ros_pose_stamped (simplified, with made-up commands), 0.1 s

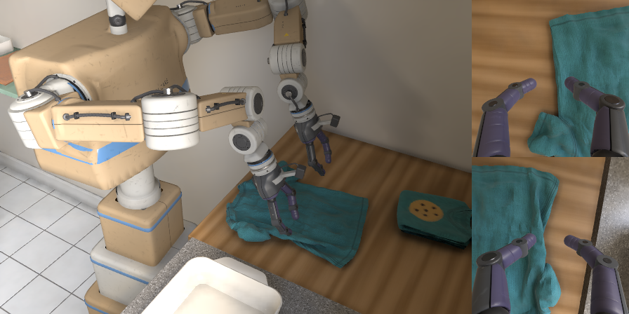R 481 -70 984, 46 2 -89, 3 -100 0, 37, tips 0 -27 146, 0 26 147. L 488 176 983, 43 4 -90, -1 -100 -5, 37, tips 0 27 146, 0 -27 147. Base. Camera 693 -826 1720, -34 74 -58, 91 42 0
right_pose: {position: {x: 0.4808, y: -0.0701, z: 0.9844}, orientation: {x: -0.972, y: -0.017, z: -0.234, w: 0.004}}
right_gripper: {position: 0.0370}
right_thumb: {thumb_x: 0.0000, thumb_y: -0.0272, thumb_z: 0.1460}
right_index: {index_x: 0.0000, index_y: 0.0264, index_z: 0.1469}
left_pose: {position: {x: 0.4883, y: 0.1762, z: 0.9832}, orientation: {x: -0.975, y: 0.009, z: -0.220, w: 0.025}}
left_gripper: {position: 0.0374}
left_thumb: {thumb_x: 0.0000, thumb_y: 0.0274, thumb_z: 0.1457}
left_index: {index_x: 0.0000, index_y: -0.0265, index_z: 0.1466}
base: {forward: 0.0000, left: 0.0000, turn_left: 0.000}

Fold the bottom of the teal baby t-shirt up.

right_pose: {position: {x: 0.4424, y: -0.0762, z: 0.9868}, orientation: {x: -0.981, y: -0.021, z: -0.192, w: 0.005}}
right_gripper: {position: 0.0371}
right_thumb: {thumb_x: 0.0000, thumb_y: -0.0278, thumb_z: 0.1460}
right_index: {index_x: 0.0000, index_y: 0.0263, index_z: 0.1470}
left_pose: {position: {x: 0.4534, y: 0.1863, z: 0.9854}, orientation: {x: -0.984, y: 0.009, z: -0.172, w: 0.036}}
left_thumb: {thumb_x: 0.0000, thumb_y: 0.0267, thumb_z: 0.1461}
left_index: {index_x: 0.0000, index_y: -0.0268, index_z: 0.1467}
base: {forward: 0.0000, left: -0.0001, turn_left: 0.000}
